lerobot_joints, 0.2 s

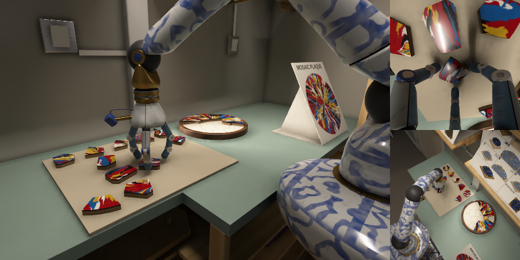R joints -22 39 10 92 -8 50 76, 503 248 32, 0 0 -100, 76 -65 0, 64, tips 0 -40 147, 34 20 146, -35 20 147. Torso joints 523. Base. Camera 28 541 294, 68 -66 -32, -69 -72 1
{"j1.pos": -22.2, "j2.pos": 38.6, "j3.pos": 9.9, "j4.pos": 92.0, "j5.pos": -8.1, "j6.pos": 50.1, "j7.pos": 75.7, "grip.pos": 45, "thumb_x.pos": 0.0, "thumb_y.pos": -39.8, "thumb_z.pos": 146.9, "index_x.pos": 34.5, "index_y.pos": 19.9, "index_z.pos": 146.4, "middle_x.pos": -34.6, "middle_y.pos": 20.2, "middle_z.pos": 146.9, "t1.pos": 522.8, "forward.pos": 0.0, "left.pos": 0.0, "turn_left.pos": 0.0}

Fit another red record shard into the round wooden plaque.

{"j1.pos": -22.3, "j2.pos": 39.2, "j3.pos": 9.7, "j4.pos": 92.3, "j5.pos": -8.2, "j6.pos": 49.3, "j7.pos": 75.7, "grip.pos": 45, "thumb_x.pos": 0.0, "thumb_y.pos": -39.9, "thumb_z.pos": 146.8, "index_x.pos": 33.8, "index_y.pos": 20.0, "index_z.pos": 147.2, "middle_x.pos": -34.7, "middle_y.pos": 20.3, "middle_z.pos": 146.8, "t1.pos": 522.8, "forward.pos": 0.0, "left.pos": 0.0, "turn_left.pos": 0.0}
